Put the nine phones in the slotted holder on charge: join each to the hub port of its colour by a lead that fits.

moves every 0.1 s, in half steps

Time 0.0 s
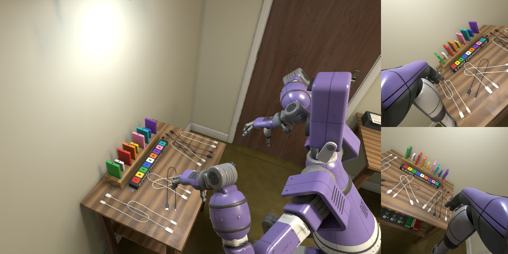C541 R591681441500600500417500556096t515488623i521606624m504606625r487607622e639635498 L517690377500600500583500444096t515512623i521394624m504394625r488393622e560688308

hold
R500494500e490510503 L500494500e501490498
R500480500e476518505 L500478500e504472493
R500462500e469514502 L500460500501500502500e504454493
R500450500501500502500e471504500 L500448500e501450498
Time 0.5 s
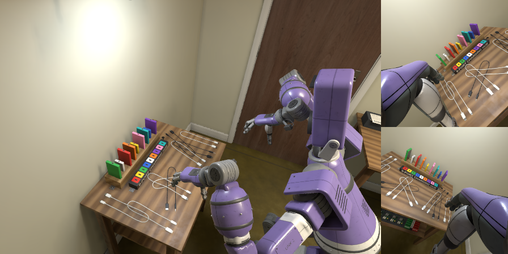C541 R591675441500600500417500556096t515488623i521606624m504606625r487607622e635637499 L517684377499600500583501444096t515512623i521394624m504394625r488393622e560683308

R502448499e476494496 L502448499e501452502
R500456500e482490497 L500456500e502454499
R498472501499500498500e487492497 L498472501499500498500e507458494
R498490501e488506501 L498490501
Re492510502
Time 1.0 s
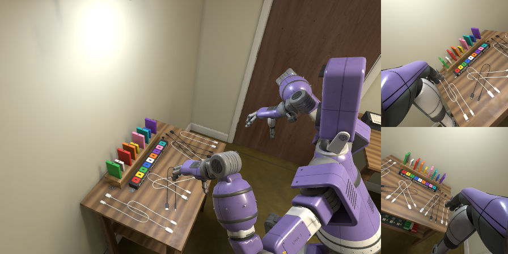C541 R591667441500600500417500556096t515488623i521606624m504606625r487607622e631636498 L517677377500600500583500444096t515512623i521394624m504394625r488393622e561672307

hold
hold
hold
B501500501
B508501505
B521504512
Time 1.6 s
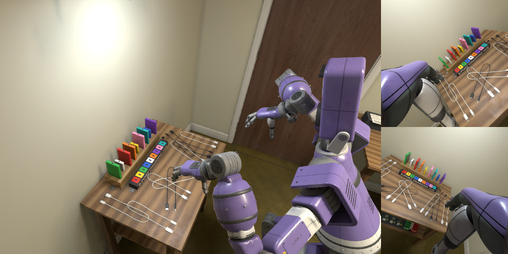C541 R590667441500600500417500556096t515488623i521606624m504606625r487607622e629637498 L516677376500600500583500444096t515512623i521394624m504394625r488393622e561672307

B537507520
B550510526
B559512532
B562513534
B562512535
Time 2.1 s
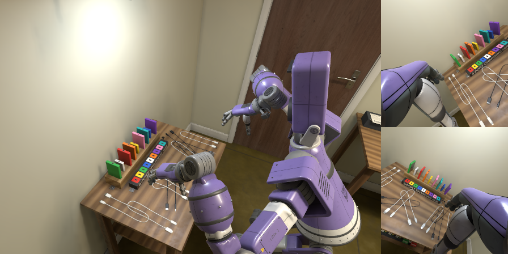C541 R561668444500600500412500548096t515488623i521606624m504606625r487607622e595637504 L494677372500600500588500452096t515512623i521394624m504394625r488393622e545672307

B559512533
B552510529
B543509524
B528505516
B513503508
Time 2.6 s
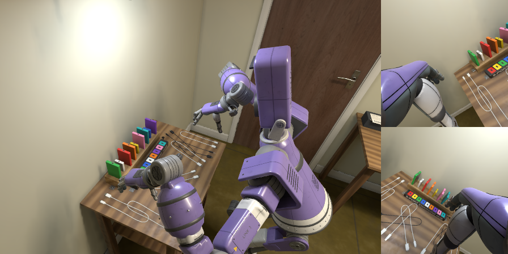C541 R532668443500600500408500539096t515488623i521606624m504606625r487607622e561637506 L472677365500600500592500461096t515512623i521394624m504394625r488393622e530672306

hold
hold
hold
hold
hold
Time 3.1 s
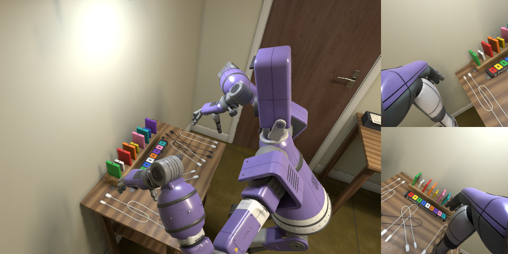C541 R533667443500600500408500539096t515488623i521606624m504606625r487607622e560637506 L473677365500600500592500461096t515512623i521394624m504394625r488393622e530672305

hold
hold
hold
R501502498498500499500
R504508493493500496500
R508514485485500492500e502510506
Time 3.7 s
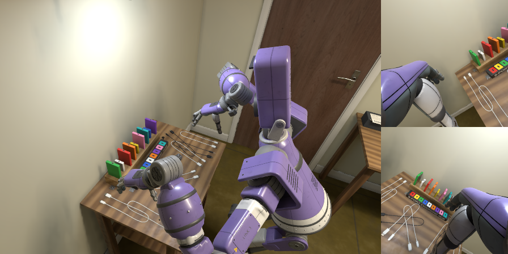C541 R533668442502600497408503539096t515488623i521606624m504606625r487607622e560637506 L472677365500600500592500461096t515512623i521394624m504394625r488393622e530672305

R512520478477500486500e506514513
R519524472472502481500e506516513
R524526466464502477500e506526513
R529524456457504473500e510528520
R538522450449508465500e514530521
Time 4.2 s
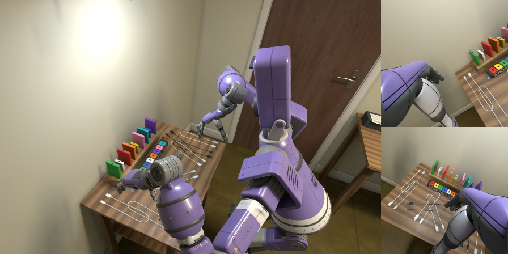C541 R540674432521592467412532535096t515488623i521606624m504606625r487607622e561643510 L472677365500600500592500461096t515512623i521394624m504394625r488393622e530672305

R543510444445512459500e512534521
R545500439439518453500e513544523
R544484436433522446500e517544524
R542468436429528439500e522546527
R534448443425532432500e528546527
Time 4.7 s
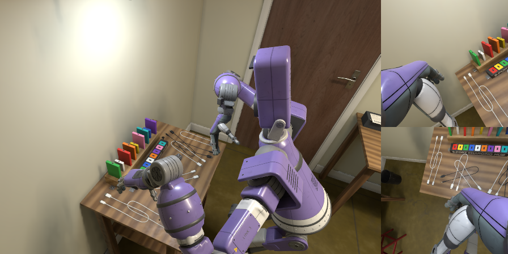C541 R552669414542544421444582516096t515488623i521606624m504606625r487607622e565652516 L472677365500600500592500461096t515512623i521394624m504394625r488393622e530672305

R519430451423538424500e531554529
R499412465420544416500e534556526
R476402482420548408500e539554527
R447400504420550402500e542550525
R417404530418552392500e546552524
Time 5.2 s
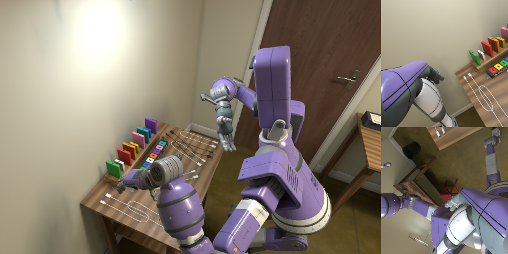C541 R545643408504459409514591460096t515488623i521606624m504606625r487607622e574665522 L472677365500600500592500461096t515512623i521394624m504394625r488393622e530672305

R392422557417554388500e550552521
R371452586418556384500e553550518
R357488613418556380500e557546517
R358528631421556381500
R360572652418560378500
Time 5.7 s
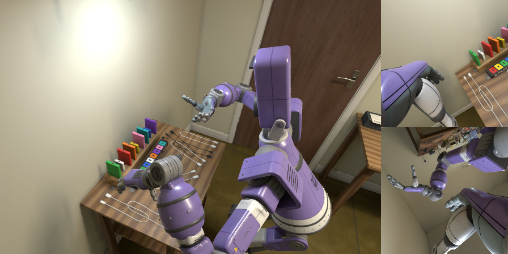C541 R508638436416457466534506406096t515488623i521606624m504606625r487607622e587676527 L472677365500600500592500461096t515512623i521394624m504394625r488393622e530672305

R378612663421564383500
R402648675424568386500e558534508
R432678681432570390500e560532506
R471690670447568399500e555530503
R505684657461562407500e548524499
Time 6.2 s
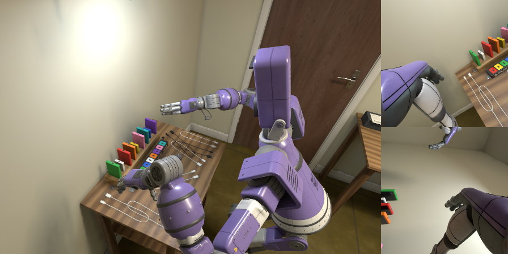C541 R490682481414546524455455423096t515488623i521606624m504606625r487607622e601683529 L472677365500600500592500461096t515512623i521394624m504394625r488393622e530672305

R532670634474550414500e539524497
R550648611481536424500e534522497
R563630590484522430500e532522495
R570606572487510437500e527518494
R570586551487500446500e524516495
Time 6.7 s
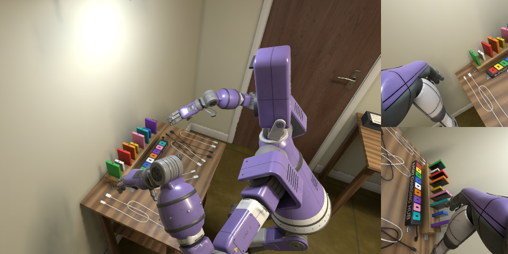C541 R506718506465589528420487442096t515488623i521606624m504606625r487607622e611689528 L472677365500600500592500461096t515512623i521394624m504394625r488393622e530672305

R571572538485494454500e521516494
R567552525483488463500e521514494
R563540518481486468500e519512495
R557530509480484474500e515510496
R549522505482484480500e513508496
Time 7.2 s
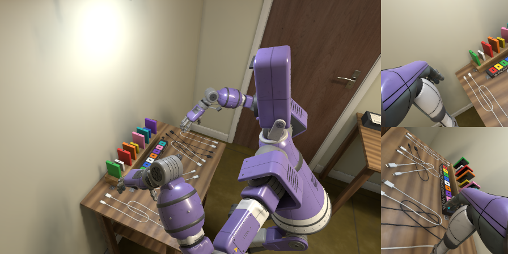C541 R523730511490599511425500434096t515488623i521606624m504606625r487607622e616692527 L472677365500600500592500461096t515512623i521394624m504394625r488393622e530672305

R544514502483486484500e513506496
R536508502484488488500e512506497
R529504500486490494500e508506498
R521502500488492495500
R515500500493494496500
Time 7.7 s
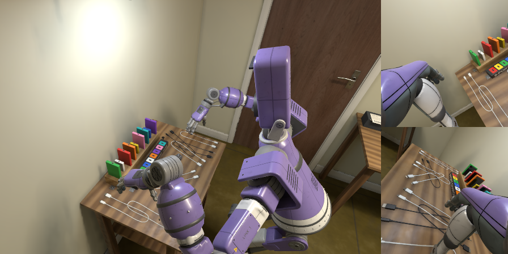C541 R532731511497600498432497427096t515488623i521606624m504606625r487607622e619693527 L472677365500600500592500461096t515512623i521394624m504394625r488393622e530672305

hold
hold
hold
L502516506500510500500
L506536513500522500500
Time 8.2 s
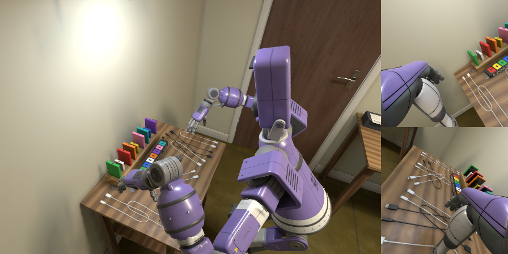C541 R532731511498600498432497426096t515488623i521606624m504606625r487607622e619693527 L472678365500600500591500459096t515512623i521394624m504394625r488393622e530672305

L510558522500536500500
L512576528502548501500
L514588534502556501500
L514592534502558501500
L515596537502562499500
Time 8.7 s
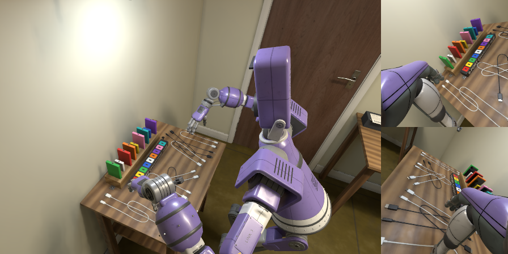C541 R532731511498600498432497426096t515488623i521606624m504606625r487607622e619693527 L476699373499600502563502422096t515512623i521394624m504394625r488393622e536678302

L515596537502562499500
L512594536501560502500
L514596536501562502500
L514588534502558501500
L513582532502554501500
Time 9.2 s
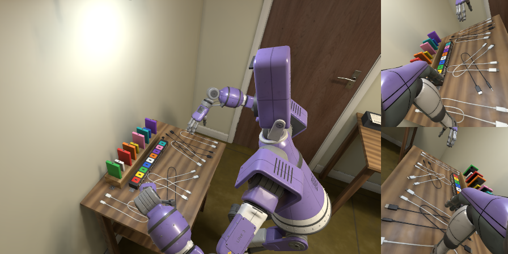C541 R532731511498600498432497426096t515488623i521606624m504606625r487607622e619693527 L479723382500600503515503401096t515512623i521394624m504394625r488393622e534693310

L510568526501544502500
L507550519501532502500
L503524510500516500500
L501508502500506500500
L500500500
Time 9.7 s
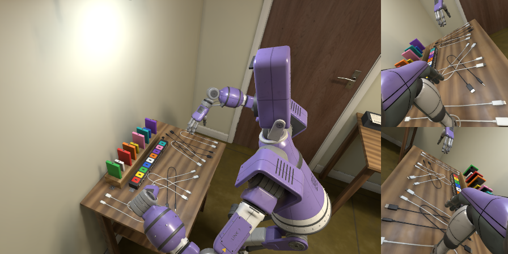C541 R532731511498600498432497426096t515488623i521606624m504606625r487607622e619693527 L480731386500600504495504400096t515512623i521394624m504394625r488393622e532699316

hold
hold
B499495500
B499487500
B498478500
B498472499
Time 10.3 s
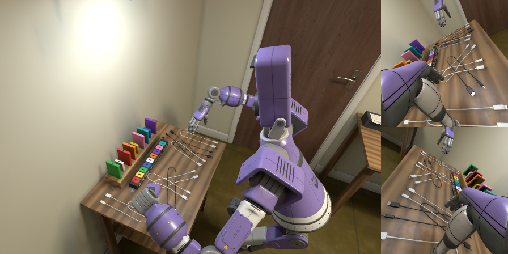C541 R534731514498600498432497426096t515488623i521606624m504606625r487607622e621693531 L482732389500600504495504400096t515512623i521394624m504394625r488393622e534699319

B497470499
B498473499
B498479500
R499500498 B499488500
hold
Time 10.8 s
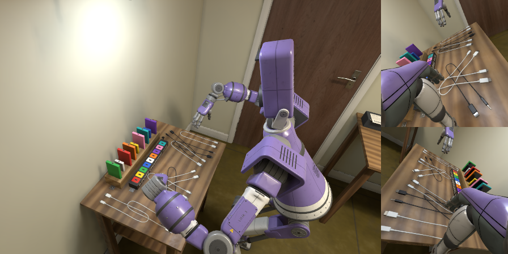C541 R540731526498600497432497427096t515488623i521606624m504606625r487607622e627693541 L488731401500600503495503400096t515512623i521394624m504394625r488393622e540699330

hold
hold
hold
hold
hold
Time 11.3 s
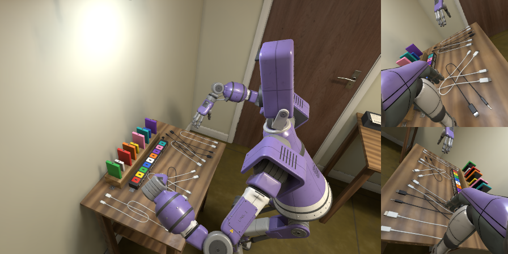C541 R540731525498600498432497427096t515488623i521606624m504606625r487607622e627693541 L488731401500600504495504400096t515512623i521394624m504394625r488393622e539699330

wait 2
Lr500502500
Li501500500m501500500r500520501
Li502500500r501552487
Li502500500m502500500r502562457
Lr502541447
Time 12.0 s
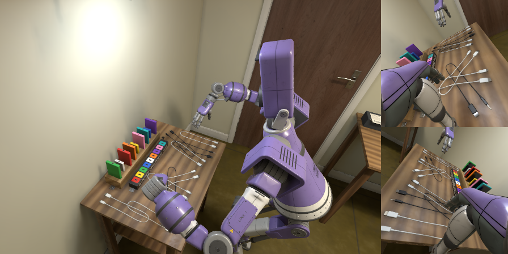C541 R540731525498600498432497427096t515488623i521606624m504606625r487607622e627693541 L488731401500600504495504400096t515512623i523395624m505394625r488446606e539699330

hold
Lr501502487
Lr500500495
Lr500500497
Ri499500500m500493500r500498500
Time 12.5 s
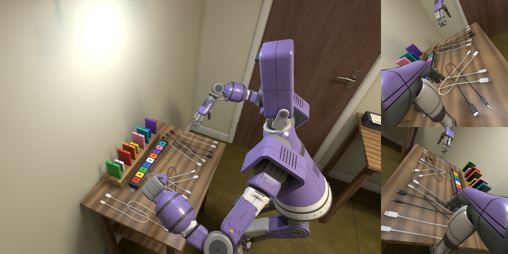C541 R540731525498600498432497427096t515488623i521606624m504606625r487607622e627693541 L488731401500600504495504400096t515512623i523394624m506394625r490460567e539699330

Ri497500500m500467494r500480501
Ri495500500m501445473r501448487
Ri495500500m502449457r502438457
Rm502473461r502459447
Rm501492478
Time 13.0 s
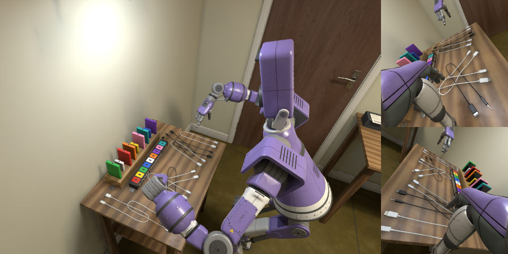C541 R540731525498600498432497427073t515488623i515605624m506545585r489541583e627693541 L488731401500600504495504400096t515512623i523394624m506394625r490460566e539699330

Rm500497492r501498487
Rm500499495r501500495
Rr500500497
hold
hold
hold
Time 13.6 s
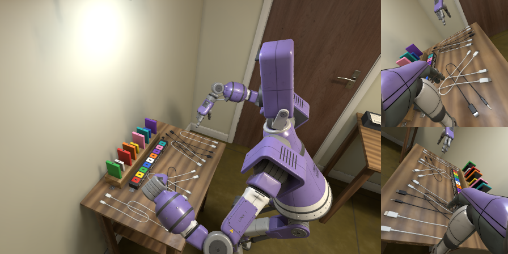C541 R540731525498600498432497427072t515488623i515605624m506543575r490540566e627693541 L488731401500600504495504400096t515512623i523394624m506394625r490460566e539699330

hold
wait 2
R503502497500490500500t500501500i500495501 L505498509498506509500t500499500i501503501m500501500
R507502494500476500500t500506502i500488502 L509496518499512517500t500494501i501510501m500507500
R508504492500460500500t500512501i500484497 L514496529497520528500t500488501i500515501m500512500
R509506489500450500500t500514500i500486493 L519494538496524537500t500486501i500512500m500512500
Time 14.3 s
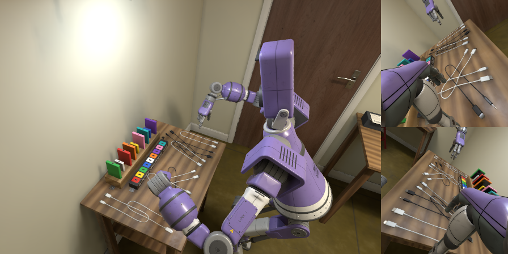C541 R541732524498600497448497415055t515497625i515590623m506543575r490540566e625694541 L490731405486599502485500401083t515503624i524407626m506403625r490460566e540699330

R513506486500442500500t500511498i500488487 L523494545495530543500t500488500i500511500m500512500
R515506486500438500500t500509493i501488486 L526494547494532545500t500490500i500511500m500512500
R514506484500438500500t500511486i501489490 L526494547495532547500t500488500i500511500m500512500
R514506484499438498500t500510485i501490496 L524492549495532549500t500487500i500511500m500512500
R514506484499438498500t501511489i501494499e456494498 L524494547495534547500t500489500i500512500m500512500
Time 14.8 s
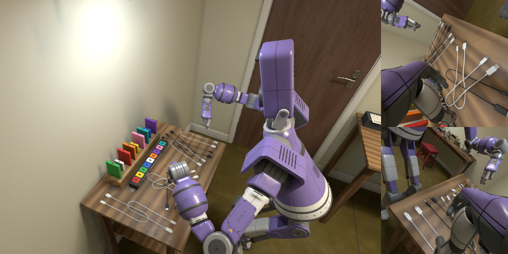C541 R545733520500600496500496400028t516515610i517572608m506543575r490540566e613697539 L494728417448585507461484409047t515485624i524424626m506422625r490460566e540702331

R515506486500438500500t501511495i501495500e462476506 L524496547495534547500t500490500i500512500m500512500
R515506486500438500500t501510498i500496500e465466510 L524496547495532547500t500491500i500506500m500512500
R515506486500436500500t500500499i501496499m500500499r500500499e465462510 L524496547495532547500t500490500i500505500m500505500
R514506484500438500500t500506497i502488495m500500497r500500497e465464508 L520496542493530543500t500497500i500503500m500504500
R514506484500438500500t500499500i500499500m500501500r501500500e466464505 L519496538494528539500t500496500
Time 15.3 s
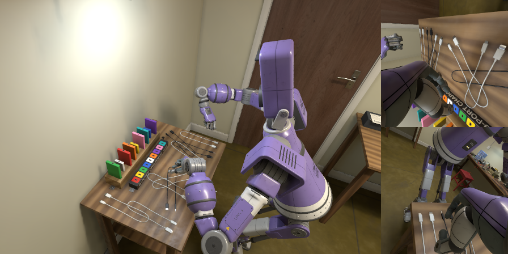C541 R549735516502600497553496415012t517525605i518562605m506543573r490540565e604689541 L499726429422559521449460424024t515473625i524435626m506434625r490460566e541706335

R514506484500438500500t500503500i499503501m500500501r500500501e466464503 L515498531497524532500t501492498i499506499m500506499r500500499
R515506486500438500500t501501501e468462503 L510500522498518523500t500498500i500501500m500501500
R514506484500438500500e467462501 L505500511499510513500i500499500
R514506484500438500500e466462499
R514506484502436499500e466458499 Lr500500501
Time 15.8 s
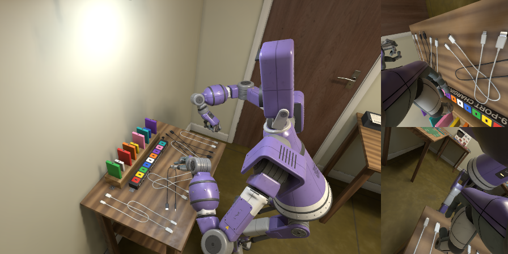C541 R553737512503600498590497456014t517527606i517567607m506543574r490540566e596680541 L500726434417548529448451430020t515471624i524436625m506436625r490460566e541708336

R513504486502438499500e466458497
R513502486500438500500e467456495 L500500500
R515504486500438500500e467452493
R515504486500438500500e468456490
R515504486499438498500e470460490
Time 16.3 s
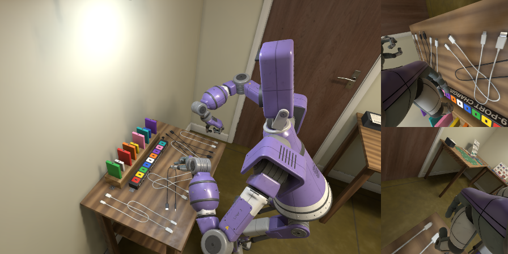C541 R556738509503600500599497510014t518527606i517567607m506543574r490540566e588669540 L500726434417548529448452430020t515471625i524436626m506436625r490460566e541708336

R514504484500436500500e470460488
R514504484500438500500e471466485
R515502486500438500500e480478489
R515504486500438500500e488492493
R515506486500438500500e488496493
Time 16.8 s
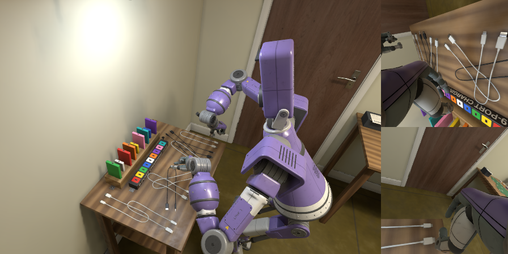C541 R560739505502600502579497562014t518527606i517567607m506543574r490540566e582662537 L500726434417548529448452430020t515471625i524436626m506436625r490460566e541708336

R515508486500438500500
R515526486500440500500
R514546484500446500500
R513556486500456500500
R509550489500470500500
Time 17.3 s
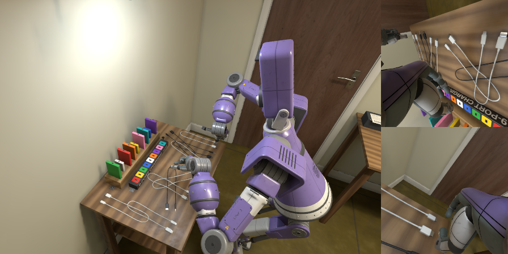C541 R563748502501600503542497591014t518527606i517567607m506543574r490540566e578665535 L500726434417548529448452430020t515471625i524436626m506436625r490460566e541708336

R507532494500484500500
hold
hold
hold
hold
R494514502
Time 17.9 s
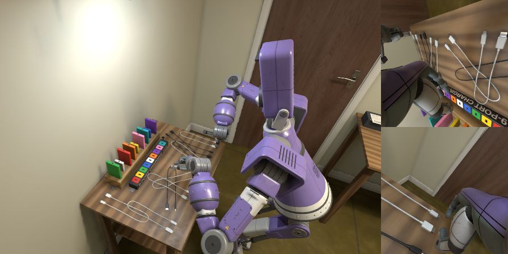C541 R564751501501600503538497592014t518527606i517567607m506543574r490540566e577668534 L500726434417548529448452430020t515471625i524436626m506436625r490460566e541708336

R488528503500502500500
R485540506
R487540506
R491534505e489512489
R496524501
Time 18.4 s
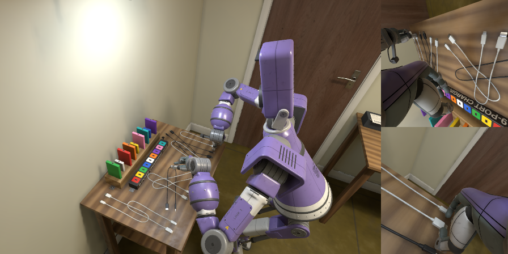C541 R561760502502600503539497592014t518527606i517567607m506543574r490540566e575672532 L501726434417548529448452430020t515471625i524436626m506436625r490460566e541708336

R498518499
R500516500
R500510500
hold
hold
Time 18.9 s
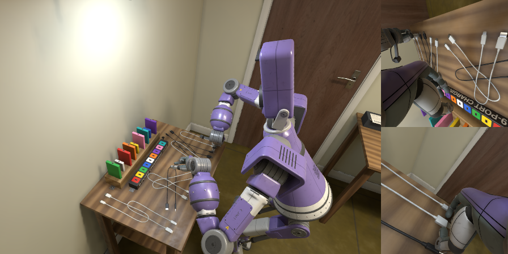C541 R561762502501600502539498592013t517527606i517567607m506543574r490540566e575673531 L501726434417548529448452430020t515471625i524436626m506436625r490460566e541708336

Rt500502500i500497500
Rt500505500i500495500
hold
Ri500495500
Ri500495500
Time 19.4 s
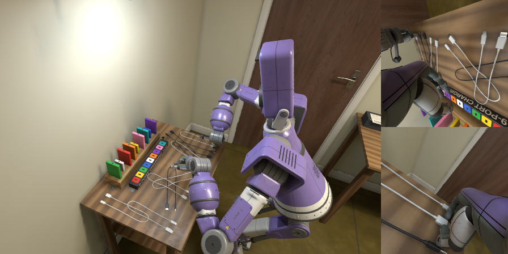C541 R561762502501600502539498592005t517533606i518562608m506543574r490540566e575673531 L501726434417548529448452430020t515471625i524436626m506436625r490460566e541708336

Rt500500501i500495500
R500504500t500498500i500499499
R500504500502500499500t501503498i501495497m500500498r500500498
R500506500t501508496i502491495m500500497r500500497
R500506500t501510496i502490495m500500497
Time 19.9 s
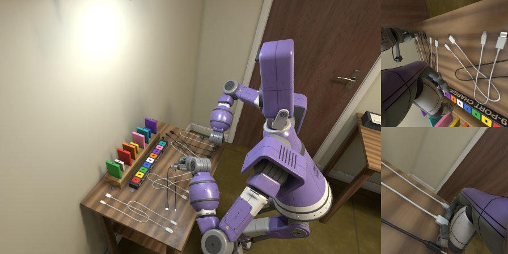C541 R561763502501600503539496592004t518533605i518560607m506543572r490540564e574674531 L501726434417548529448452430020t515471625i524436626m506436625r490460566e541708336

R500506500t501511496i502488495m500500497r500500497
R500506500t501511495m500500497r500500497
R500506500m500500497
R500508500m500500497r500501497
hold
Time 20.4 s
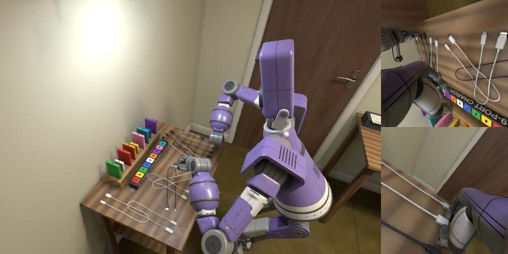C541 R561763502501600504539496592004t517533606i518560607m506543567r490541560e574674531 L501726434417548529448452430020t515471625i524436626m506436625r490460566e541708336

Rm500500497r500501497
hold
hold
R502492499t502513493i503486492m500501498r500501498
R500474500500502500500t502514493i503485492
R498456501500508500500t502515492i503484491r500501499
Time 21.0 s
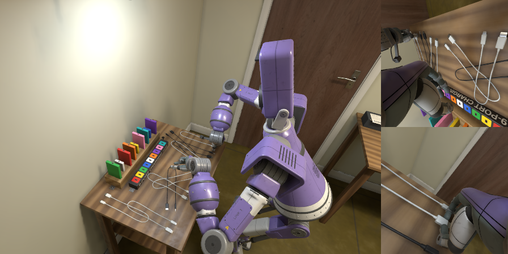C541 R561761502501600504540496592004t518533606i519560608m506544564r490542556e575673531 L500726434417548529448452430020t515471625i524436626m506436625r490460566e541708336

R498446501500514500500m500501499
R495432504500528500500r500501500
R489420505500544500500
R487432506499556498500
R485452506498562499500
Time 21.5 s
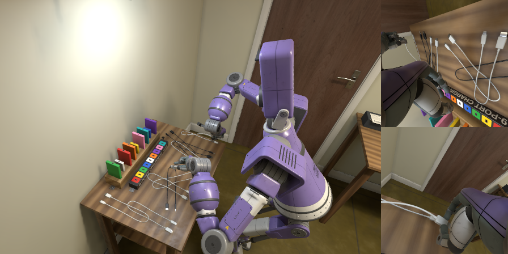C541 R559744503502600503564496576005t518533606i519559608m506545563r490543556e578664535 L501726434417548529448452430020t515471625i524436626m506436625r490460566e541708336

R485470506498562501500e507490504
R485478506500562500500e508488506
R485482506500562500500
R483482507500564500500
R483482507500562500500
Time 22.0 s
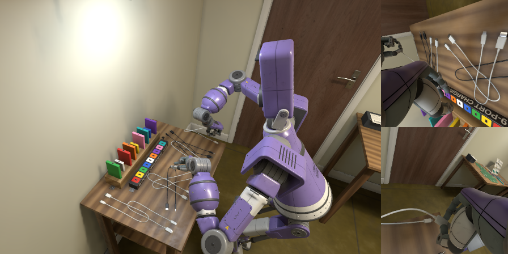C541 R555737504503600501595497530005t518533606i519559608m506545563r490543556e581662536 L501726434417548529448452430020t515471625i524436626m506436625r490460566e541708336

R485482506498562501500
R485480506496562501500
R485478506497562503500e527492515
R488476508495562505500e534488517
R488472508492562508500e543488521
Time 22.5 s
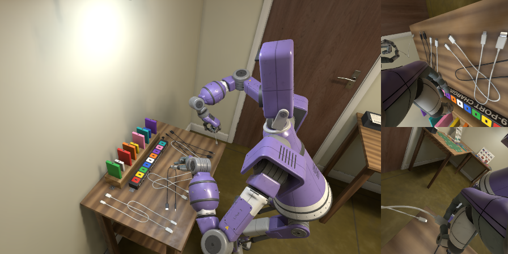C541 R551732506501600497597499476005t518533606i519559608m506545563r490543556e587661540 L500726434417548529448452430020t515471625i524436626m506436625r490460566e541708336

R488468508491562511500
R490468507489560513500
R489464505489560513500
R490464507489560513500
R489464505489558513500e567492517
